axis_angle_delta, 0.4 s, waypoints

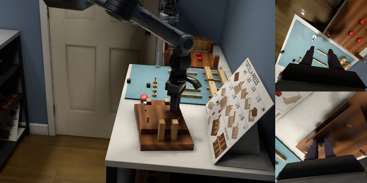R 550 -252 73, 0 0 -100, -17 -99 0, 24. L 399 329 201, 0 0 -100, 82 57 0, 46. Base. Camera 684 -1498 759, -21 87 -45, 96 26 5

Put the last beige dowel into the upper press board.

right position: -0.4 0.7 4.2
left position: 0.0 0.0 0.0
base: 0.0 0.0 0.0
